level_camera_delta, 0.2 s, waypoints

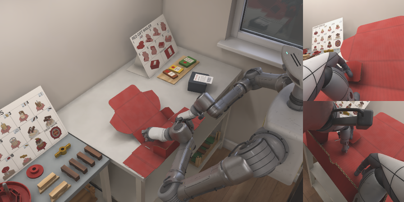R 183 1235 1200, 4 98 -20, -96 10 28, 49, tips 11 6 133, 15 95 134, 7 47 78, -11 44 70. L 13 1236 1172, -20 89 42, 97 25 -6, 25, tips 15 -23 122, 17 -81 124, 7 -47 80, -11 -43 71. Base. Camera 1257, 1 64 77, 100 -1 0

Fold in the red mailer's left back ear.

R504511497498499495501t500498501i502502502m500500500r500500499 L493469471500496492501t500500500i499500500m500500500r500500500 B500500500
